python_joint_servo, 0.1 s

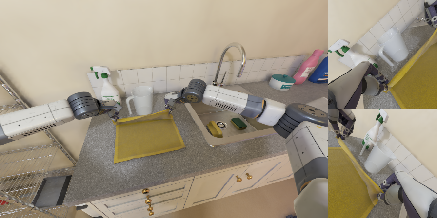R joints 79 48 -80 102 59 -54 35, 630 -147 84, 14 6 -99, 89 43 15, 0, tips 15 37 126, 26 49 125, 7 50 127, -10 43 56, -22 42 51. L joints 90 43 -94 105 50 -57 61, 628 126 86, 16 -4 -99, -96 24 -16, 0, tips 14 -37 126, 24 -50 126, 8 -51 127, -10 -43 56, -22 -42 51. Torso joints 694. Base. Head -11 39. Camera 135 -17 507, 76 -16 -63, -20 -98 0
right.servo_j([1.383, 0.831, -1.393, 1.780, 1.025, -0.940, 0.614])
right.gripper.move(0.000)
right.move_thumb(0.015, 0.037, 0.126)
right.move_index(0.026, 0.049, 0.125)
right.move_middle(0.007, 0.050, 0.127)
right.move_ring(-0.010, 0.043, 0.056)
right.move_little(-0.022, 0.042, 0.051)
left.servo_j([1.575, 0.759, -1.645, 1.831, 0.872, -1.002, 1.059])
left.gripper.move(0.000)
left.move_thumb(0.014, -0.037, 0.126)
left.move_index(0.024, -0.050, 0.126)
left.move_middle(0.008, -0.051, 0.127)
left.move_ring(-0.010, -0.043, 0.056)
left.move_little(-0.022, -0.042, 0.051)
torso.move(0.694)
base.move(0.000, 0.000, 0.000)
head.move(-0.201, 0.680)

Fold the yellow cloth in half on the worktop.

right.servo_j([1.355, 0.904, -1.397, 1.943, 0.976, -0.988, 0.707])
right.move_thumb(0.017, 0.058, 0.119)
right.move_index(0.021, 0.040, 0.122)
right.move_middle(0.006, 0.042, 0.122)
right.move_ring(-0.011, 0.042, 0.056)
right.move_little(-0.021, 0.041, 0.051)
left.servo_j([1.562, 0.817, -1.658, 1.992, 0.825, -1.069, 1.147])
left.move_thumb(0.017, -0.058, 0.119)
left.move_index(0.022, -0.042, 0.123)
left.move_middle(0.005, -0.040, 0.122)
left.move_little(-0.021, -0.041, 0.051)
torso.move(0.693)
